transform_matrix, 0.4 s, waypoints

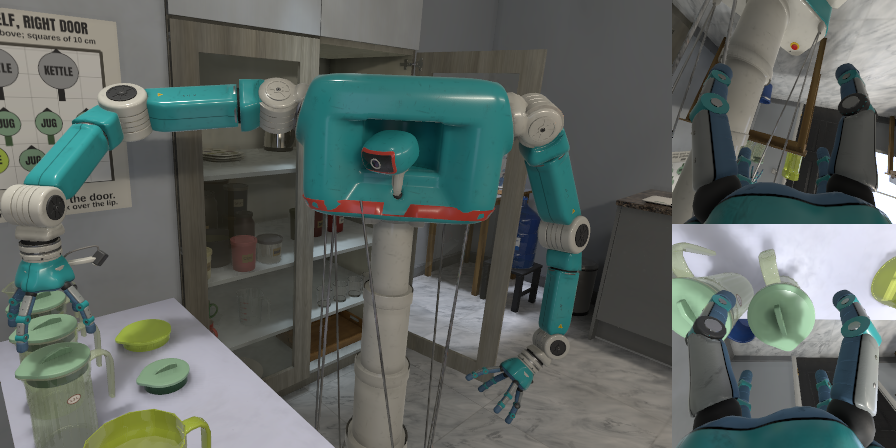R 406 -592 1018, 0 -1 -100, 100 4 0, 125, tips 0 -69 123, 70 0 123, 0 69 124, -70 0 124. L 22 282 686, 24 -68 -69, 18 73 -66, 126, tips 0 73 123, 73 0 123, 0 -73 123, -73 0 123. Base. Camera 1055 -35 1430, -96 -10 -28, -11 99 4
right matrix: -0.040 0.999 0.001 0.406 0.999 0.040 -0.007 -0.592 -0.007 0.001 -1.000 1.018; gripper: 0.125; thumb: 0.000 -0.069 0.123; index: 0.070 0.000 0.123; middle: 0.000 0.069 0.124; ring: -0.070 0.000 0.124
left matrix: -0.954 0.179 0.242 0.022 -0.035 0.733 -0.680 0.282 -0.299 -0.657 -0.692 0.686; gripper: 0.126; thumb: 0.000 0.073 0.123; index: 0.073 0.000 0.123; middle: 0.000 -0.073 0.123; ring: -0.073 0.000 0.123
base: 0.000 0.000 0.000

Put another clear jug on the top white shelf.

right matrix: -0.269 0.963 0.000 0.405 0.963 0.269 -0.005 -0.596 -0.004 -0.002 -1.000 0.967; gripper: 0.126; thumb: 0.000 -0.070 0.123; ring: -0.069 0.000 0.123
left matrix: -0.953 0.179 0.243 0.022 -0.035 0.732 -0.680 0.282 -0.300 -0.657 -0.692 0.686
